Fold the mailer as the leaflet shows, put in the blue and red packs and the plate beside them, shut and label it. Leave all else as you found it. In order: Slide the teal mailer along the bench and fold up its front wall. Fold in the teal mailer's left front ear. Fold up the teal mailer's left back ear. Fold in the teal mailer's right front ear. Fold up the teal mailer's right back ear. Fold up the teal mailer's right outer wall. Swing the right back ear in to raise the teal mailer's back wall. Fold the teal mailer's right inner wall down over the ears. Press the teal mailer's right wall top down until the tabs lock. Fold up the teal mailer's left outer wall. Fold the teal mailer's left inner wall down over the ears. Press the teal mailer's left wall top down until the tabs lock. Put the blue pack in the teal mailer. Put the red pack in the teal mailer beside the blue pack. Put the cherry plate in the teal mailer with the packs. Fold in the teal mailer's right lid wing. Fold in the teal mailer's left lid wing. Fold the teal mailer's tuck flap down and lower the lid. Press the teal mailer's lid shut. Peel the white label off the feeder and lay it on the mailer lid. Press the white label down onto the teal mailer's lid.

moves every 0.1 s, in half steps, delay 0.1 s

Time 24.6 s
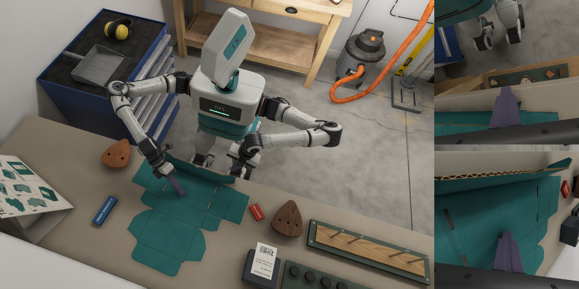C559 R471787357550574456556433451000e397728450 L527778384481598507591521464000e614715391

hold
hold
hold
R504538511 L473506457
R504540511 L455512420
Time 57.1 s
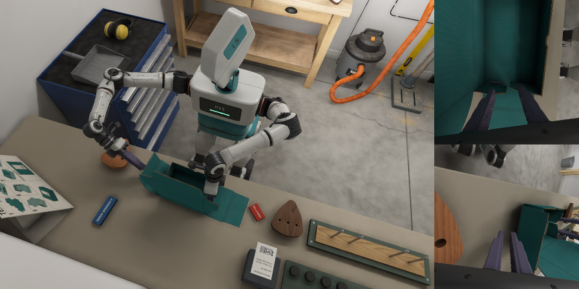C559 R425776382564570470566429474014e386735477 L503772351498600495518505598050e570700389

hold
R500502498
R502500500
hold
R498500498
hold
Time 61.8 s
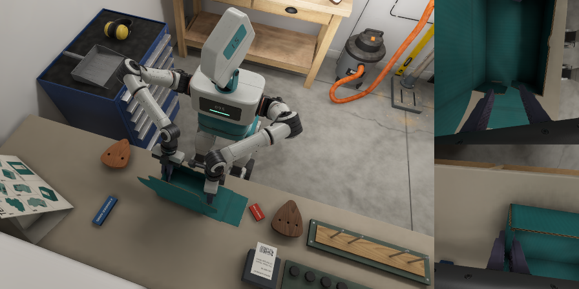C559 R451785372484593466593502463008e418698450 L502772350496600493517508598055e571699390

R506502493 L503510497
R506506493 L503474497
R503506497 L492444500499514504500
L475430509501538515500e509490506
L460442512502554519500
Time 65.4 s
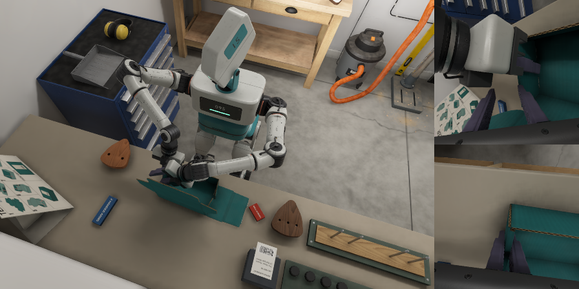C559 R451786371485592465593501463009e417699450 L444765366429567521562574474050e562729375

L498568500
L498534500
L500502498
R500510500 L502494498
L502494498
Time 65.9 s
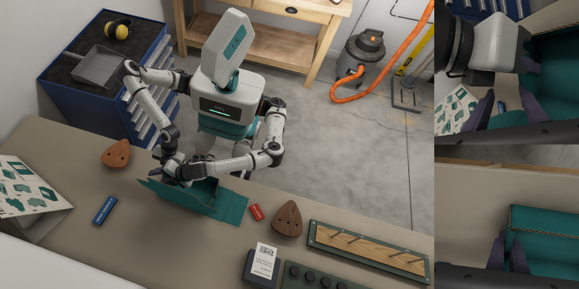C559 R451786371486593465593500463010e417699450 L443765367432570521565572474055e560728376

hold
hold
hold
R500510500500500500490 L509482496500500500460
L527464490498500498460
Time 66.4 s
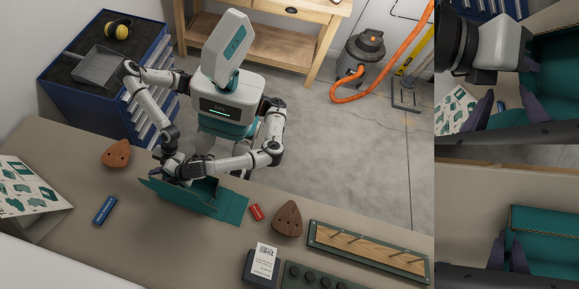C559 R451787371486593465593500463009e417699450 L444764366432571521566571474056e560727376

L565456476494500482460
L602464468491500467460e523442517
R491510504e488512499 L621484462490500465476e540450515
R482510508e476518505 L630506460491500469500
R475510511e474520508 L630522460492500474500
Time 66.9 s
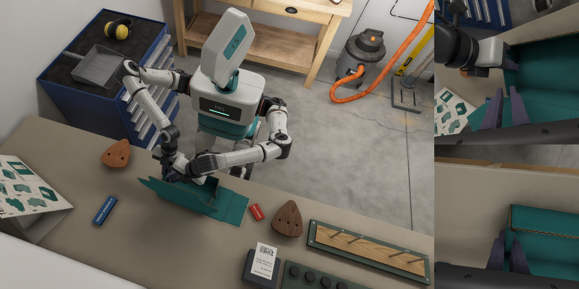C559 R451787371486592464593500464009e416699450 L464755360447583516577556469006e567716379

R475510511e477518509 L628528461494502474500
R475510511 L628536461494502474500
R475510509 L626540461493500476500
R484510507 L623546462493500476500
R491510504 L619550463493500476500e556506507
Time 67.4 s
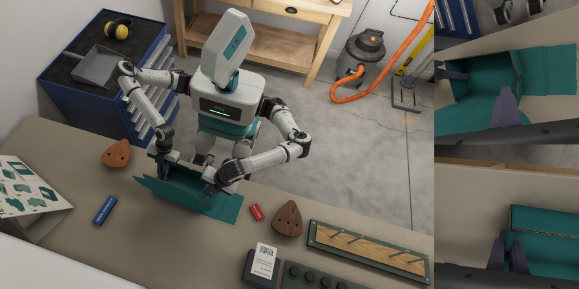C559 R445787373486592464593500464009e410703454 L499763349467594510588534466000e585716380

L617558465493500476500e552508508
L614566466492500474500e544512506
R495510503 L604578468491502469500e530516503
L588580473491502467500e516514500
L551552485495500478500
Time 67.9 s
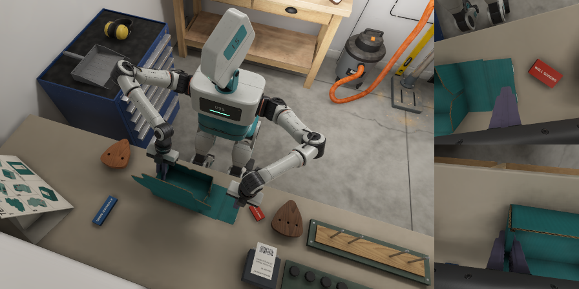C559 R445787374486592464593500464009e410703454 L531780340491600502593510464000e599719381

L516518493
hold
hold
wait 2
L498498502
L498496502
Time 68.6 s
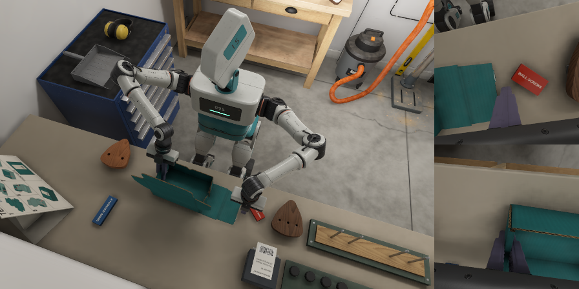C559 R445787374486592464593500464009e410703454 L538786338500600500593500464000e599720381

L498498502
hold
hold
L498514502
L495524503
L491518502
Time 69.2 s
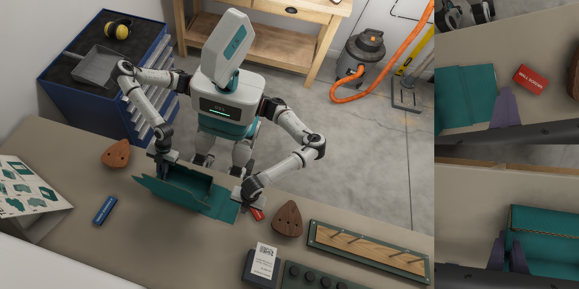C559 R445787374486592464593500463009e410703454 L537787338500600500593500464000e599721381

L489506504
L487502503
L487500505
L491496504
L493490503
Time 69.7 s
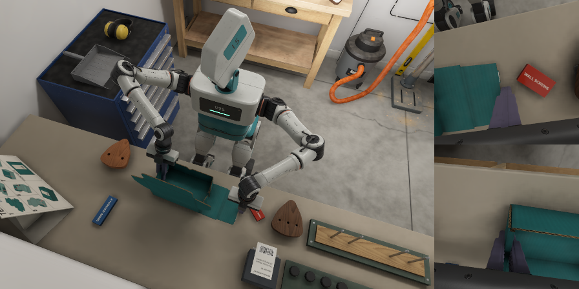C559 R445787374486592464593500463009e410703454 L535789339500600500593500464000e598721380

L494482501503500507500
L491474502503500513500
L489470504504500517500
L482468506508500520500
L469466509508500520500
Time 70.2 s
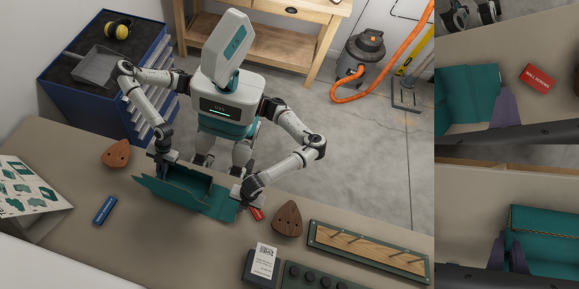C559 R444787374486592464593500464009e410703455 L534784340493600502593507464000e600721381

L458468515506500520500
L449478519506500518500
R502510498502500498500 L441494524505502515500e490498498
L444516520502500511500
R502510500 L453530518502500502500
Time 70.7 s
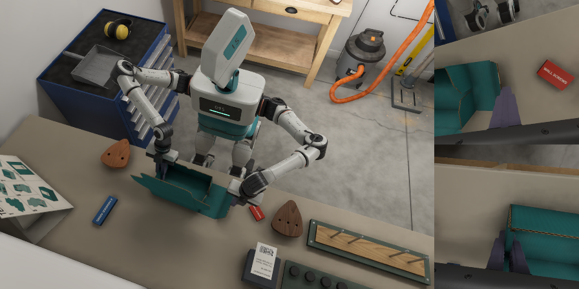C559 R444787374486592465593501463009e410703455 L524777344478597507590524465000e600721381

L482544506496500489500
L507550495493500476500
L512546492492500474500
L505534495491500475500
L493518503495500485500
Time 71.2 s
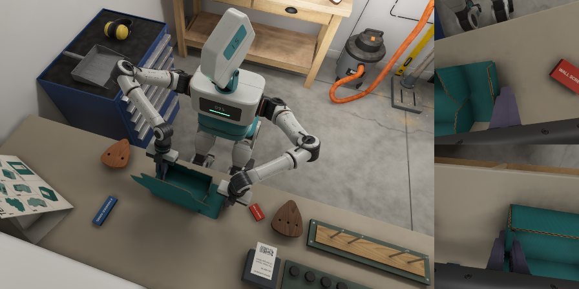C559 R444787374485592464593500463009e410703455 L520787345490599503593511464000e593721379

L482506506
L482502506
L487498503503500507500
L491490502506500518500
L491482502509500531500e550512505
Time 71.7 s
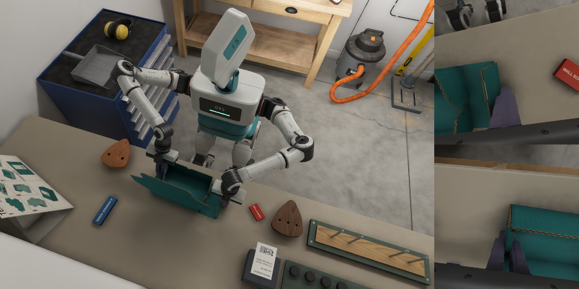C559 R444787374485592464593500463009e410703455 L518789346496600502593504464000e588720378

L489474504513500544500e570522510
L485470505517500553500
L478466507520498558500
L471464510522498558500
L462462514517500551500
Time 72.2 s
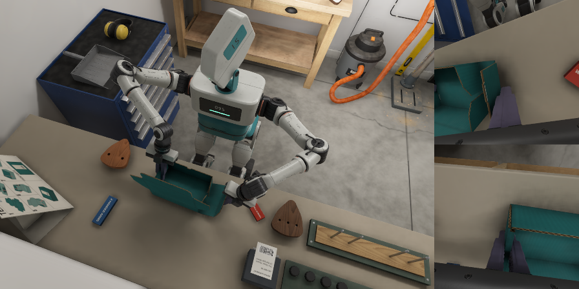C559 R444787374486592464593500463009e409703455 L515782347456589514583546468000e605729380

L460468514514500538500
L473480510508500520500
hold
hold
hold
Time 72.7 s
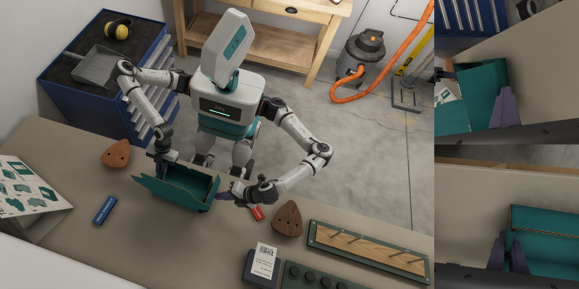C559 R444787374486592464593500463009e410703455 L508775350433571522566570474000e611736381

L527502488500498500540
L556504478500498500540e527502514
L568504472500500500540e529502517
L556502478500500500540
L505500497502500502538
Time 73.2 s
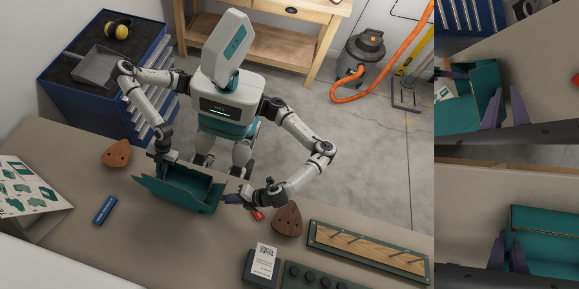C559 R444787374486592464593500463009e410703454 L516776347433571522566570474016e616737384

L453496518503500505500
L433486526504500509500
L437478525506500512500
L446474521503500505500
L449474519497500495500e468470489
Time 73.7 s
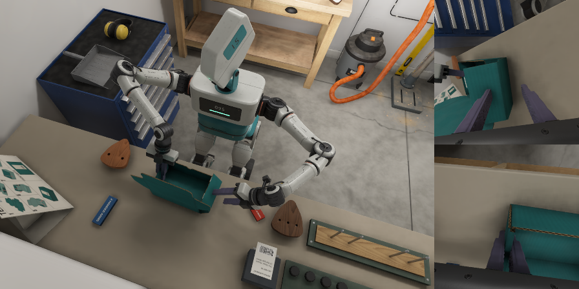C559 R444787374486592464593500463009e410703454 L509773350428566524561575477065e614738382

L449480517493498486500e459456489
L451490518488498479500
L453502516485496474500
L458512515482494471500
L474524506474494459500
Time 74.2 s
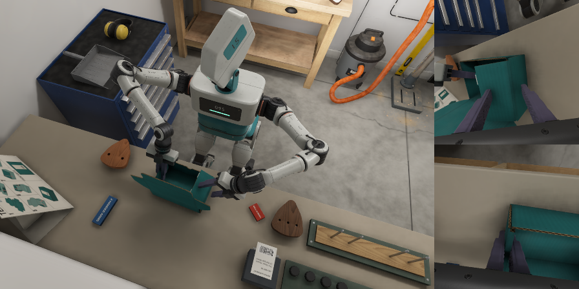C559 R444787374486592464593500463009e410703454 L495769355439577517572564472065e602727379

L494532501469496448500
L507538495466494449500e424432518
L514542491465494457500
L515542489464496469500
L512542491464498478500
